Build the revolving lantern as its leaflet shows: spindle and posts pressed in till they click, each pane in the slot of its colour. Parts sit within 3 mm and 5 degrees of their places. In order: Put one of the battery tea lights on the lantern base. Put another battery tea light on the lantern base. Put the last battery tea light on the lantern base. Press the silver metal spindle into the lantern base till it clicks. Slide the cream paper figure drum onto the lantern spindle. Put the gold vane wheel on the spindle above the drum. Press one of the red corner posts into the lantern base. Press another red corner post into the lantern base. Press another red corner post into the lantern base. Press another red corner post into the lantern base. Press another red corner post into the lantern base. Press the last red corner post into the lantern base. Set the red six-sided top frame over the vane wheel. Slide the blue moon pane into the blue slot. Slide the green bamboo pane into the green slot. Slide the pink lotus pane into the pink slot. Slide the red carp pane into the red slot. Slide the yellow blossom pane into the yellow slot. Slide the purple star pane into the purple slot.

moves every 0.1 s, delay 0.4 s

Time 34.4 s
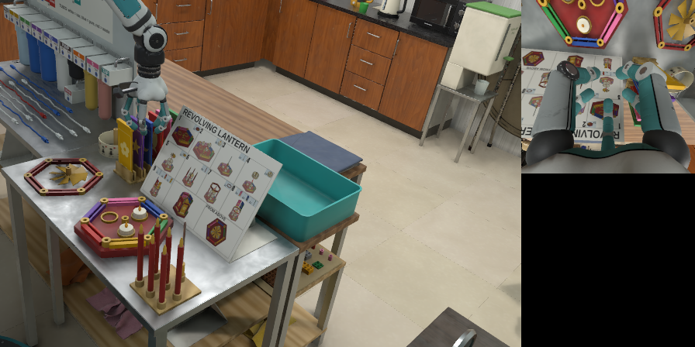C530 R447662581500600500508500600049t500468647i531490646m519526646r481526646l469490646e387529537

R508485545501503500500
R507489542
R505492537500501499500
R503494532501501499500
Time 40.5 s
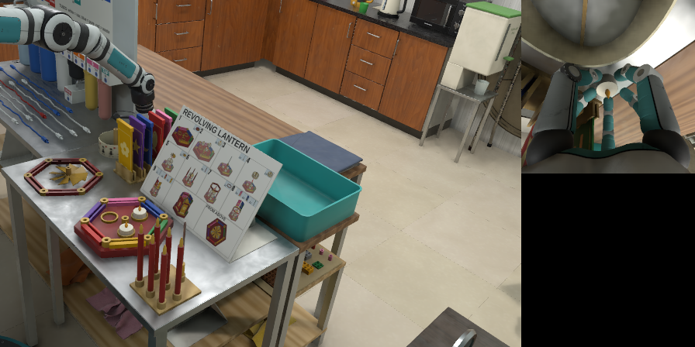C530 R435723655511599513579483559037t500473646i526491646m516522646r485521647l475492646e383604574

R500495498500499500500t500502499i497501499m498497499r503495498l503501499
R499489499500498500500t500508496i490503495m495492495r507490494l510503495
R496480501500496500500t500513494i484505490m491487491r511485490l516506490
R491472501499494500500t500513494i482506490m490487491r511484490l518506490
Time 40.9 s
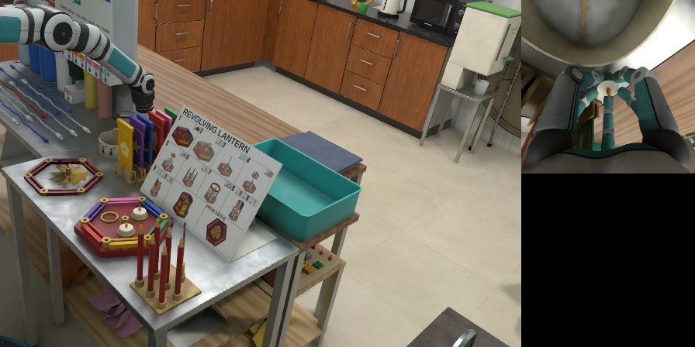C530 R435723655511599513579483559032t500475647i523493647m514519647r486519648l477492647e383604574

R483464499499490501500t500506497i489503494m494492495r507490494l511503494
R476462494499488501500i488503494m493491494r507489493l511503494
R470466486498486501500r508489493
R466473477498485500500t500505498i489503495m493492495r507490494l511503495
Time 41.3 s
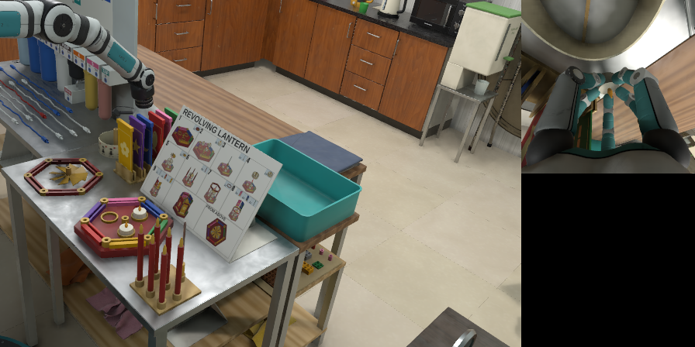C530 R433715656511599513576483563025t500479645i521493646m512516645r489517646l479494646e383595576

R464481468498485501500t500507497i488504493m492491493r508488492l513503493
R463487462499486501500t500508496i486505492m491489492r509487491l514504492
R465492458499486501500t500509496i484505492m490488491r511485490l516505492
R468494455499486501500
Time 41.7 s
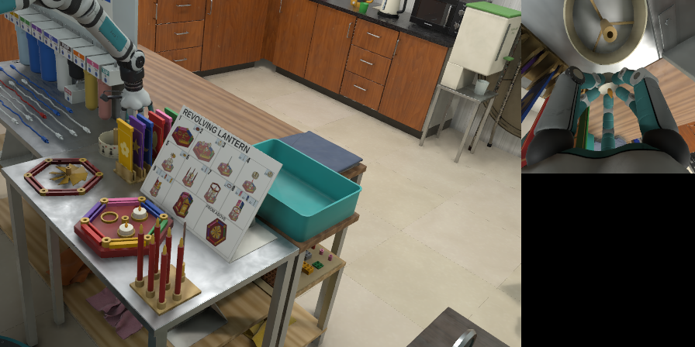C530 R421702651508599513562485577025t500479645i521493646m512517645r488517646l479494646e379572575

R472497452499486501500
R476499450499486501500t500505498i490503495m493492494r508490493l510503495
R484500448499485501500
R492500446499484501500i489503494m492491493r509489492l511504494
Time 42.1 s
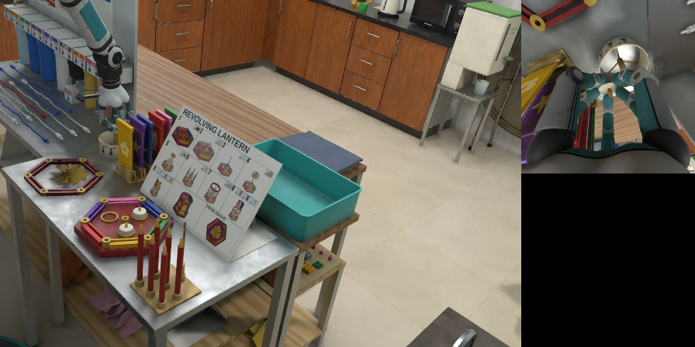C530 R405698635504599513544486589025t500479645i521494646m512517645r488516646l479493646e374555571

R501500445499484501500m492491494
R510500446500485501500t500507497i487504494m491489493r510488491l513504493
R518501448500485501500t500509496i486505493m490488492r511486490l515505492
R523502449500485501500i485505492m489487491
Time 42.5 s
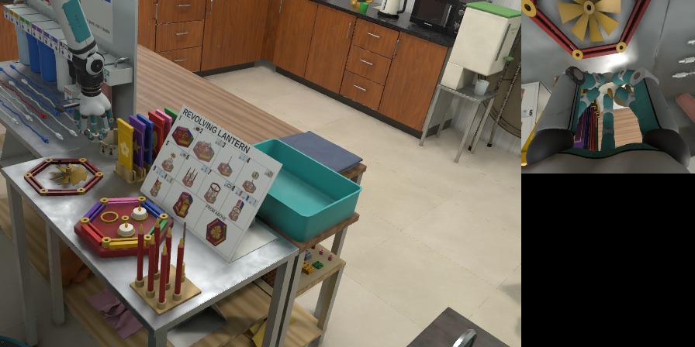C530 R397698613501599513524487596025t500479645i521494646m512517645r488517646l479493646e374545565

R527504451500485501500
R528505452500485500500r511485489
R528507452501485500500
R528508453501486500500
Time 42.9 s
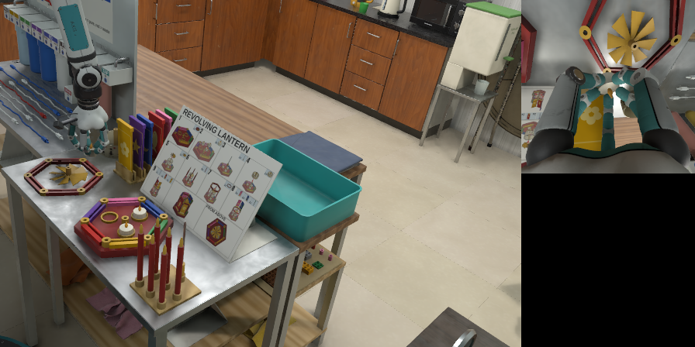C530 R403699591496599513503487599025t500479645i521494646m512517646r489517646l479494646e383541556

R527510453500486500500
R525512453500486500500
R522512456501487500500
R520512461501489500500
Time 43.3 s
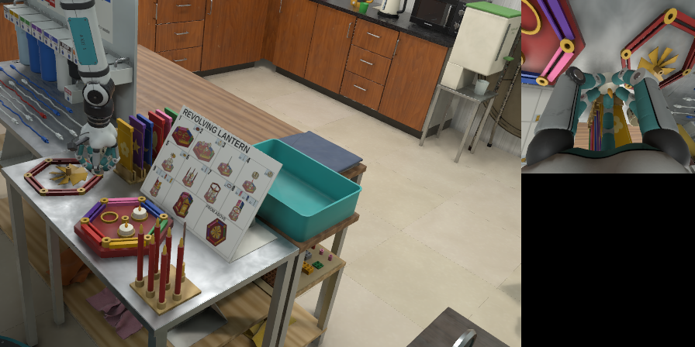C530 R414701571493599513482485597025t500479645i521494646m512517646r488517646l479494646e395542544

R516511467501490500500
R512510472500491499500
R508508480500493499500m488487490r512485489
R505507487500496500500t500507497i488504494m490490492r511487491l512504494
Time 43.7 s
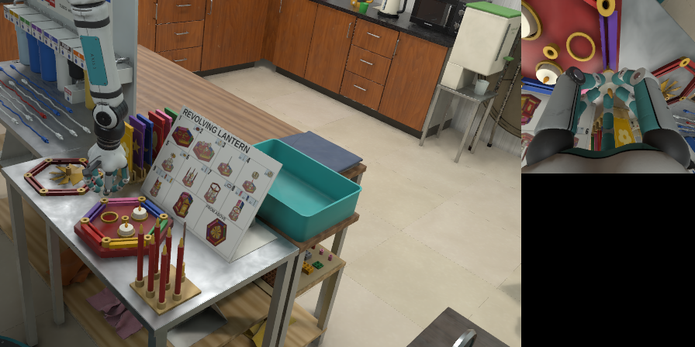C530 R423706554490599513466484593025t500479645i521494646m512517646r488517646l479494646e403545535

R502507493500498500500t500505498i491504495m491492493r509490492l510503495
R500505497i491504496
R499503499
Rr510489492
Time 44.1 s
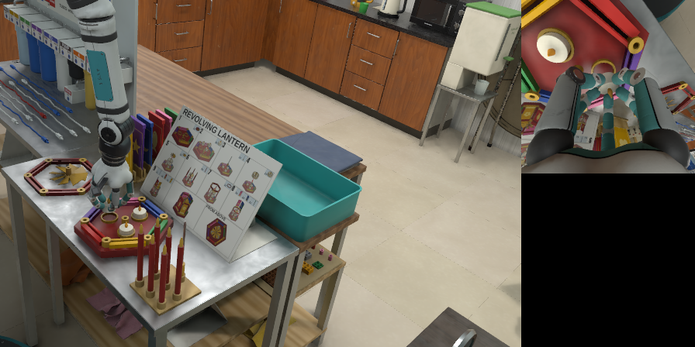C530 R428711543489598513455483588025t500479645i521494646m512517646r488517646l479494646e410551526

R500500500
hold
hold
hold
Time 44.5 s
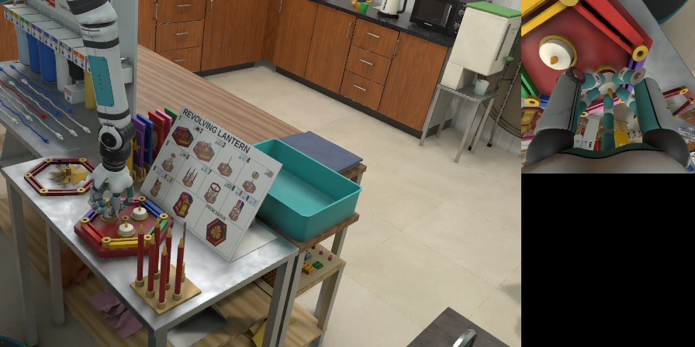C530 R428713542489599513454483587026t500479645i522494646m512517645r488517646l479494646e411552526

hold
hold
R498499500
hold
Rm490491493l509504495
R500500500
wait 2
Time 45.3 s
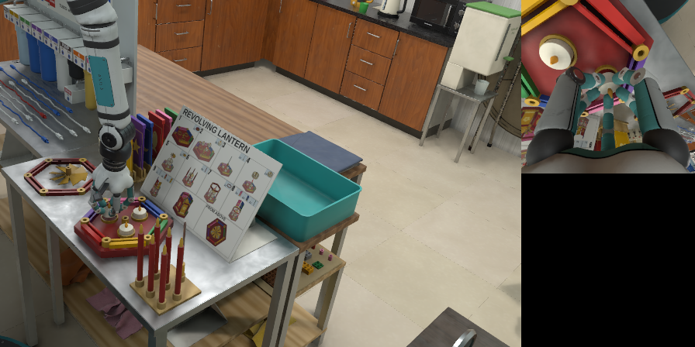C530 R428713543489599513454483587026t500479645i522494646m512517645r488517646l479494646e411552526

R500501500501500500500
R501503501502500499500
R501505501502500499500
R501506501502500500500
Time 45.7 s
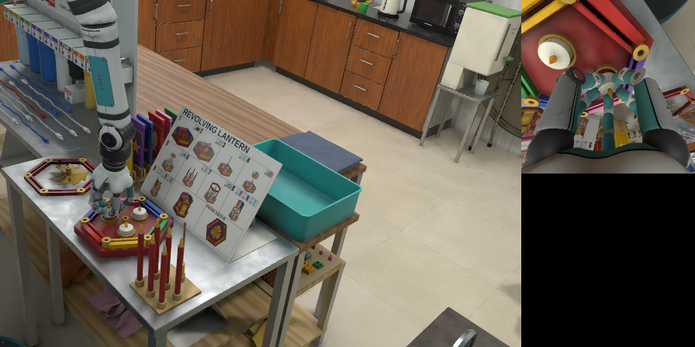C530 R428713543489599513454483587026t500479645i522494646m512517645r488517646l479494646e411552526

R501508501t500506497i489504494m489490492r511488491l510504495
R501508501t500508496i487505493m488489491r512487490l512505494
R500509501t500510495i483505491m491488492r509486491l516505491
R500511501
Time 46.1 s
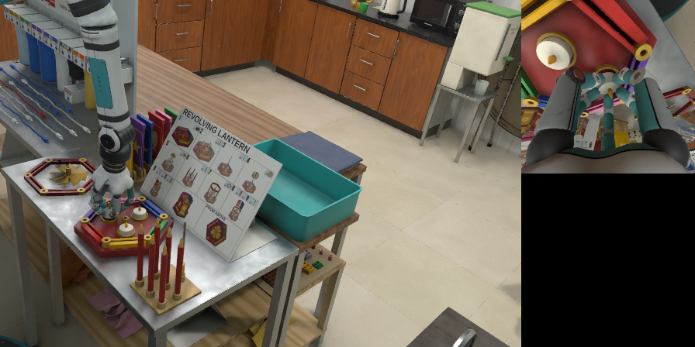C530 R428715543489598515454482587025t500479645i522494646m512517645r489517646l479494646e412554526

hold
hold
R500508502499500499500
R500505502
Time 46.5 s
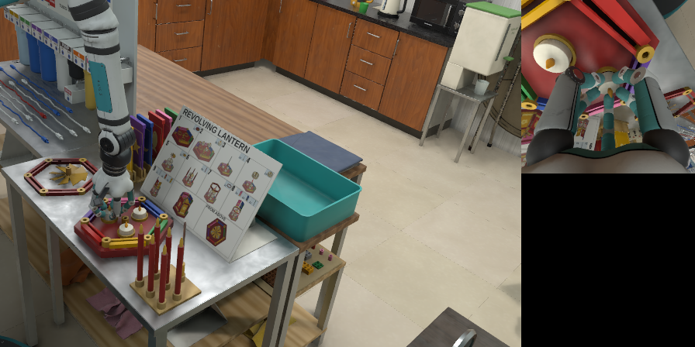C530 R428715543489598516454480587025t500478645i522493646m513517645r490516645l480493645e413555526

R500501502
R500497501
R500496501
R500495501
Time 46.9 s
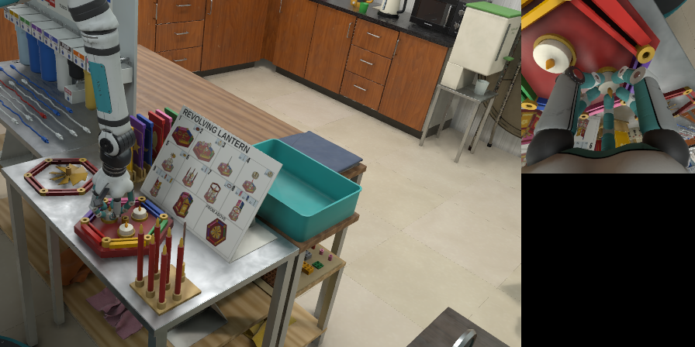C530 R428715543489598517454480587025t500478645i522492646m513516644r490516645l480493645e413555525

hold
hold
Rt500508496i486504493m492489493r508488492l513504493
Rt500506498i488503495m494491495r506490494l510503495
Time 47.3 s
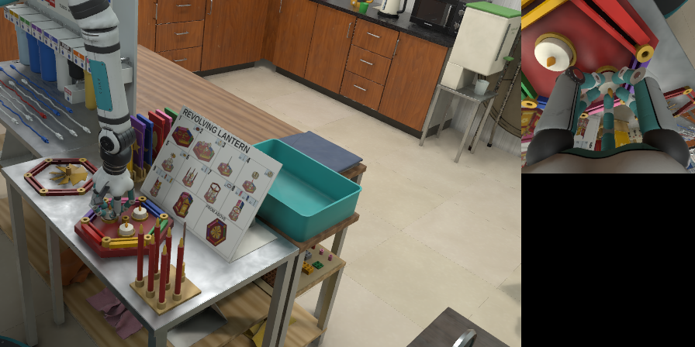C530 R428715544489598516454481587025t500479645i522493646m512517645r490517645l480494645e412554526

hold
hold
R499501500
R500504501
R500507501
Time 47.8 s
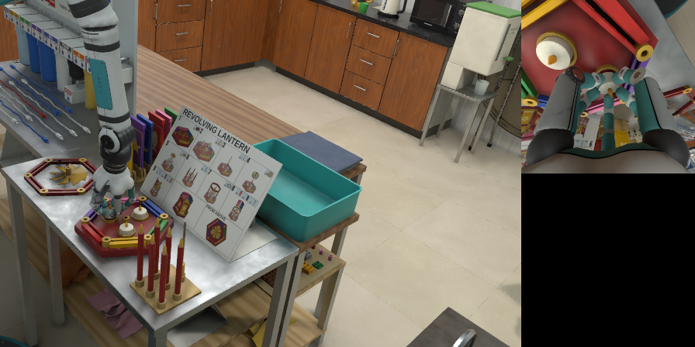C530 R428714544490598516454481587025t500479645i522493646m512517645r489517645l479494645e412554526

R500508501t500507497i487503494m493490494r507489494l511503495
R500509500t500508496i485505493m492489493r508488493l513504493
R500510500t500510494i484506491r508487492l514505492
Rt500511494i483507490m491488492l515506491
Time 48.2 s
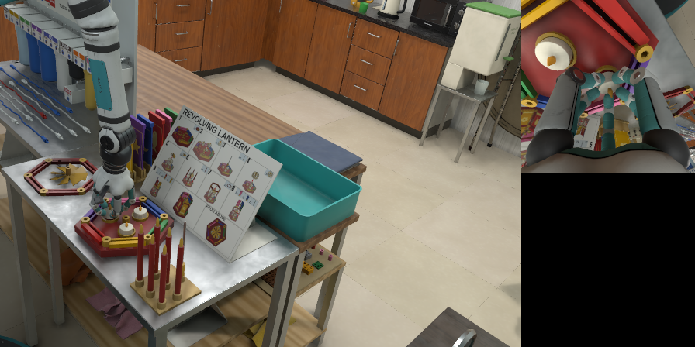C530 R428715544489598516454481587025t500478646i522492646m512517645r490517645l479493646e413555526

R499510500
Ri483507491
hold
hold
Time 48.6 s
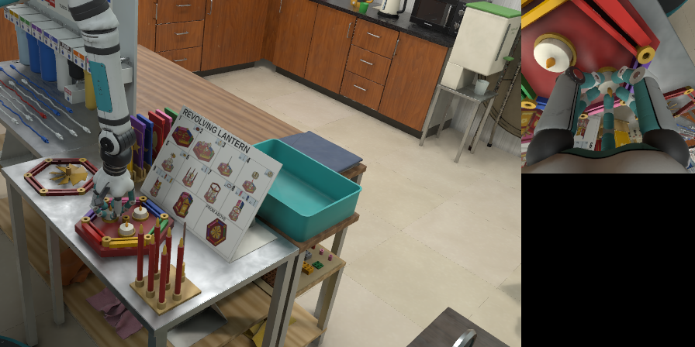C530 R429715544489598517454480587025t500478645i522492646m513516645r490516644l480493645e413555526

R499507501
R499504501
R499500500
R499496500
R499495500
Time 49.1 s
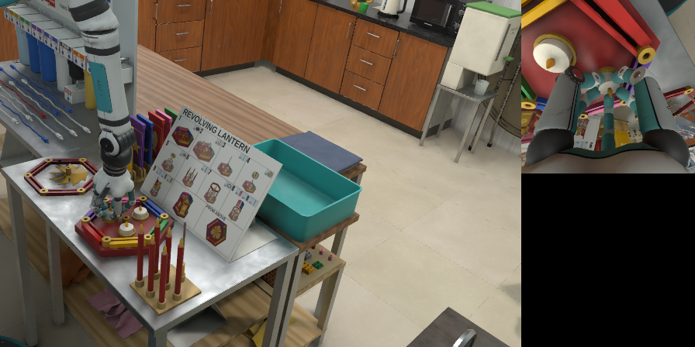C530 R429716544489598517454480586026t500478645i522492646m513516644r490516644l480493645e413555526

R500495500t500506498i488503495m494491495r506490495l510502495
hold
R499498499r506489494
hold
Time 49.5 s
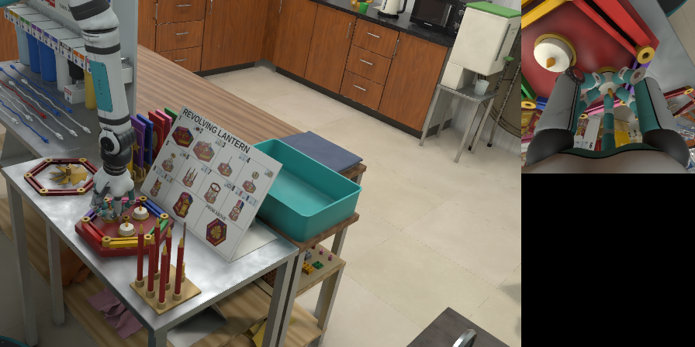C530 R428715544489598516454481587025t500479645i522493646m512517645r489517645l480494645e412555526

hold
hold
R499502501
R500505501
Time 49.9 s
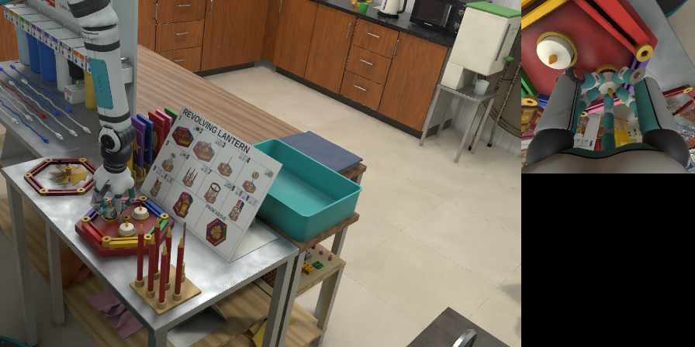C530 R429714544490598516454481587025t500478646i522493646m512517645r489517646l479493645e412553526

R500507501
R500507501t500508496i486504493m493490493r508488492l512504493
R500508501t500509496i485504492m492489493r509487492l514505493
R500510501t500511494i483506490m491488492l515506491
Ri483507491r508487492l515506492
